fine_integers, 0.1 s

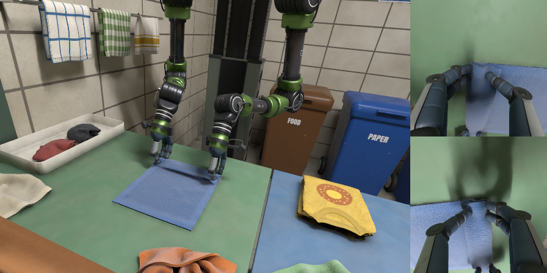R 370 -119 827, -2 0 -100, -100 0 2, 22, tips 0 -20 146, 12 19 147, -12 19 146. L 369 93 826, -2 0 -100, 100 0 -2, 23, tips 0 21 145, 12 -19 146, -12 -20 146. Base. Camera 1011 264 1273, -86 -29 -43, -36 93 8
36957,-11892,82728,22093,-22169,-245,2230,0,-2012,14566,1151,1934,14668,-1152,1921,14640,36889,9260,82626,-22092,-22112,191,2311,0,2077,14522,1151,-1905,14648,-1152,-1983,14627,0,0,0

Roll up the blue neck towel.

37403,-11889,82740,21964,-22039,-477,1370,0,-1524,14565,1152,1438,14670,-1151,1474,14640,37337,9270,82687,-21990,-22005,458,1578,0,1682,14521,1151,-1417,14648,-1151,-1591,14627,22,1,0
